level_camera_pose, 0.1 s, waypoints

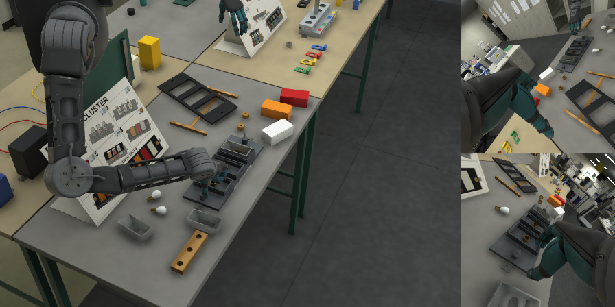R -65 1193 1167, 0 100 0, 41 0 91, 61, tips 15 9 125, 24 85 126, 6 85 126, -10 41 66. L -8 983 1803, 0 100 0, -57 0 82, 96, tips 15 12 123, 21 -106 124, 4 -106 125, -13 -107 122. Base. Camera 1280, 0 67 74, 100 0 0
R484798542500600500541500591061t500500500i500500500m500500500r500500500 L498746701500600500443500582096t500500500i500500500m500500500r500500500 B500500500

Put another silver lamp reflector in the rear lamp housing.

R475800525500600500540500592060i500501500r500500498
